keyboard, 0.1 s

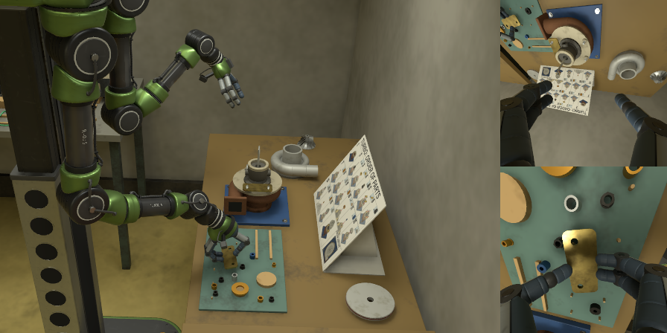R -17 1161 1322, 18 98 2, -97 18 -16, 30, tips 0 -23 129, 12 23 131, -12 23 131. L -9 828 1762, 51 82 -25, 19 18 97, 92, tips 0 56 145, 12 -54 147, -12 -54 147. Base. Camera 1184, 2 53 85, 100 -4 0

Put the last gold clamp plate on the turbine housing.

R> r1 x15
